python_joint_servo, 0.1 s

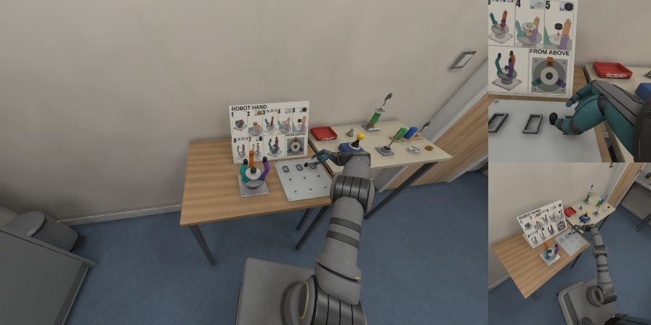R joints 12 62 -23 57 -98 -61 134, 660 -91 47, 3 65 -76, 100 -5 0, 18, tips 13 18 104, 12 61 106, 6 37 62. Torso joints 475. Base. Head 9 46. Camera 20 171 640, 69 11 -72, 15 -99 0
arm.servo_j([0.218, 1.076, -0.400, 1.000, -1.709, -1.069, 2.338])
arm.gripper.move(0.018)
arm.move_thumb(0.013, 0.018, 0.104)
arm.move_index(0.012, 0.061, 0.106)
arm.move_middle(0.006, 0.037, 0.062)
torso.move(0.475)
base.move(0.000, 0.000, 0.000)
head.move(0.155, 0.798)

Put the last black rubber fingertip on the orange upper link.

arm.servo_j([0.201, 1.079, -0.387, 1.035, -1.690, -1.036, 2.308])
arm.move_thumb(0.014, 0.018, 0.104)
